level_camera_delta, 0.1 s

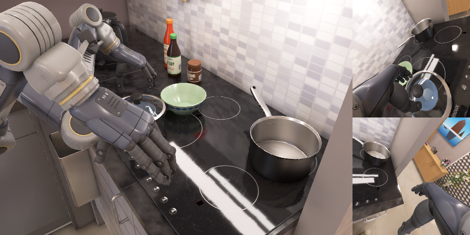R -76 327 336, 0 100 0, 98 0 -20, 96, tips 15 -12 123, 21 106 124, 4 106 125, -13 107 122, -28 104 102. L -134 439 771, 0 100 0, -100 0 -6, 68, tips 15 -5 124, 21 -88 125, 4 -89 125, -13 -89 122, -27 -90 109. Camera 576, -1 58 81, 100 2 0

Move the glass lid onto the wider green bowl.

R500500500500500500500 L500505500500500500498t500498500i500503500m500502500r501502500l500502500
